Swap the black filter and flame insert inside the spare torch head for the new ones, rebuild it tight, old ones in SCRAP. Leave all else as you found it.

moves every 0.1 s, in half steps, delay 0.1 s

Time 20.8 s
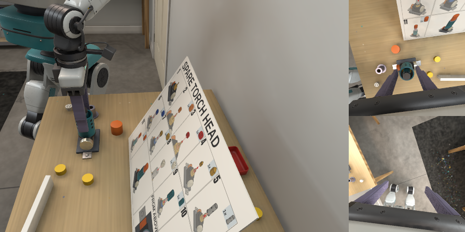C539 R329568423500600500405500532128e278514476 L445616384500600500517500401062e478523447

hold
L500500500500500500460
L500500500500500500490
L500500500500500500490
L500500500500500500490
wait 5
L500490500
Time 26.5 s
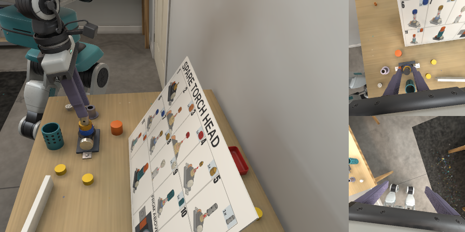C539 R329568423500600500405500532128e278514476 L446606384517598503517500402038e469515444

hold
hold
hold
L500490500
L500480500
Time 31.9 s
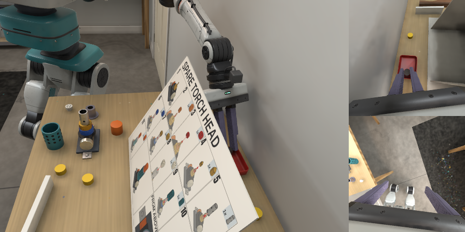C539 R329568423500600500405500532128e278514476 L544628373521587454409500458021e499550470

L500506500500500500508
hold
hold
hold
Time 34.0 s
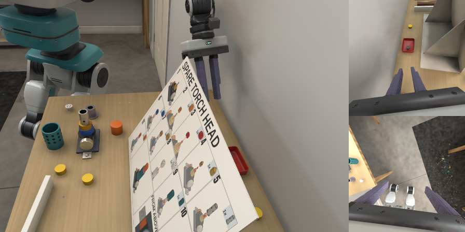C539 R330568423500600500405500532128e278514476 L531609410521586454409500458029e493521506

L394504507518512504500
L392504490517512506500
L391504486519512506500
L391502484519512506500
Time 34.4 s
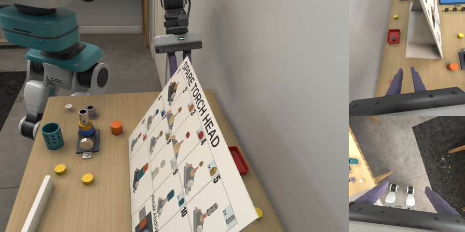C539 R329568423500600500405500532128e278514476 L509610413516591463406502465035e489514505

L391500482517512506500
L394496478517512506500
L398490471517512506500
L404482462515512505500
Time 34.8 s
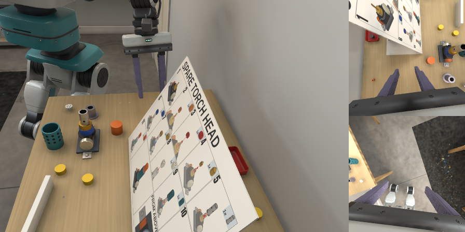C539 R329568423500600500405500532128e278514476 L486609410510596475404503473055e490513494

L412470453515512507500
L417462448517512508500e500528412
L424458444515512505500e484518407
L426458442515512505500e467500410
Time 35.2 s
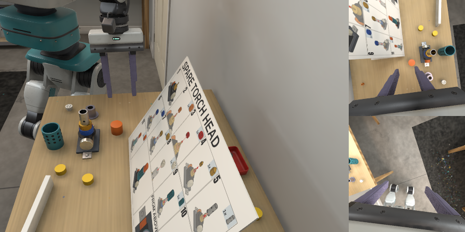C539 R330568423499600500405500532128e278514476 L466603400505599487402502482055e491518476

L428462444513512505500e450482414
L431472447511510504500e441476421
L443508458509508504500e450488435
L459548469
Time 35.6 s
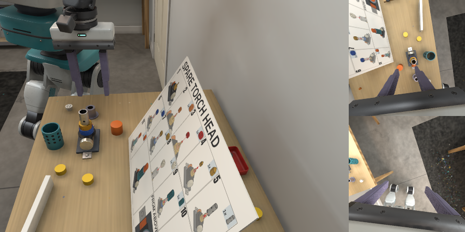C539 R329568423500600500405500532128e278514476 L451596388502600498400501490055e480515457

L479580481500502502500
L493594493
L500592500
L502578500
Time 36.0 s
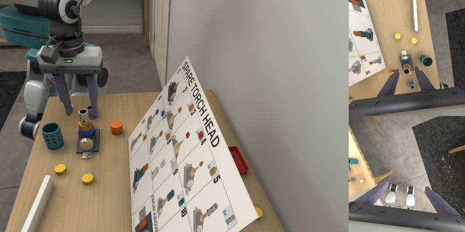C539 R329568423500600500405500532128e278514476 L445608384501600501400501492055e475518448

L502552500
L500526500
L500510500
hold
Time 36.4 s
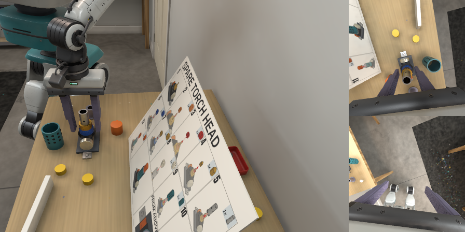C539 R329568423500600500405500532128e277514476 L445623384500600500400500492055e475522444

hold
L500498500500500500460
L500500500500500500460
L500500500500500500460
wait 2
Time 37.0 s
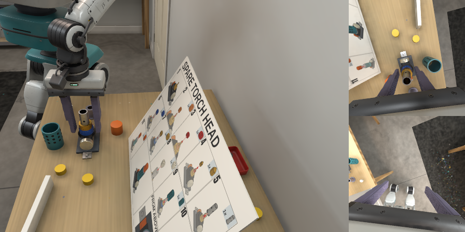C539 R329568423500600500405500532128e278514476 L445623384500600500400500492055e475523444

L500500500500500500463
hold
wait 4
L500500500500458500500
L500500500500416500500e482478498
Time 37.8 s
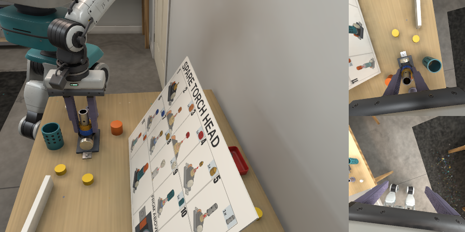C539 R329568423500600500405500532128e278514476 L445623384500600500400500492037e475523444

L500500500500400500500
L500500500500400500500
L500500500500400500500e475474495
L500500500500400500500
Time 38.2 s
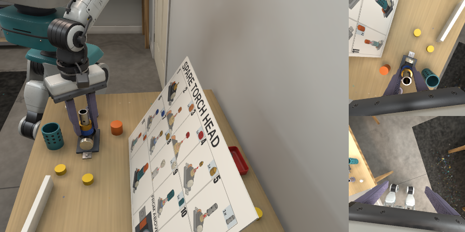C539 R329568423500600500405500532128e278514476 L445623384500600500421500439037e471518444

L500500500500400500500e488488500
L500500500500400500500e500500502
L500500500500400500500e502502500
L500500500500400500500e502502500
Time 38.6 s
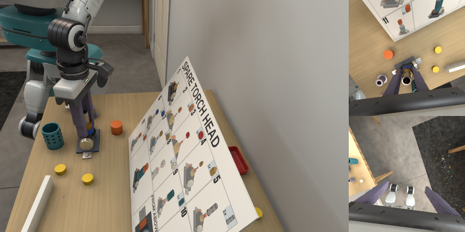C539 R329568423500600500405500532128e278514476 L445623384500600500494500400037e468515443

L500500500500400500500
L500500500500406500513
L500500500500438500500
L500500500500474500500
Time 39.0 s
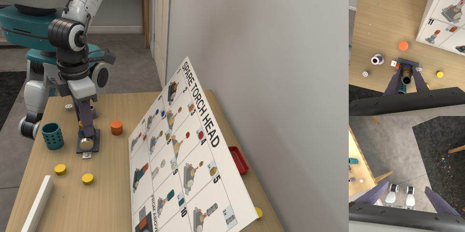C539 R329568423500600500405500532128e278514476 L445623384500600500563500422037e466514443

hold
hold
L500500500500500500500
hold
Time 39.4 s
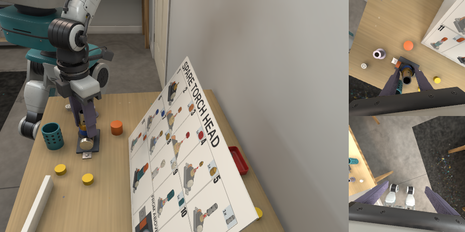C539 R329568423500600500405500532128e278514476 L445623384500600500571500430050e465513443

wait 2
L500502500500546500500
L500502500500590500500
L500500500500606500500
L500498500500608500500
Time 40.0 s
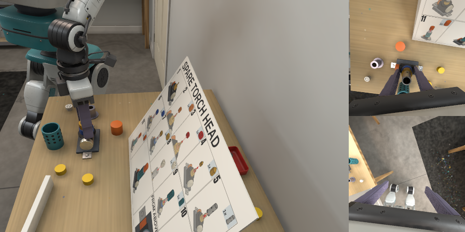C539 R330568423500600500405500532128e278514476 L445623384500600500536500407050e468516443

L500500500500608500500e524522505
L500500500500608500500
L500500500500608500500
L500502500500608500500
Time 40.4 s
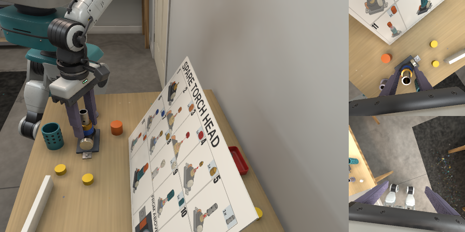C539 R329568423500600500405500532128e278514476 L445623384500600500456500410050e474521444

L500502500500608500500
L500500500500608500500
L500500502500608500500
L500500500500608500500
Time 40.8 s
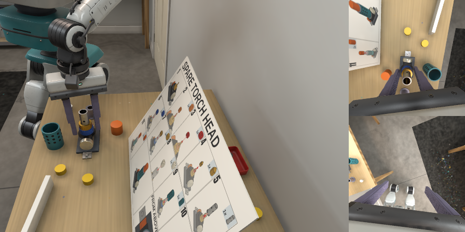C539 R329568423500600500405500532128e278514476 L445623384500600500404500470050e478526445

L500500500500608500500
L500500500500608500500
L500500500500608500500
L500500500500608500500
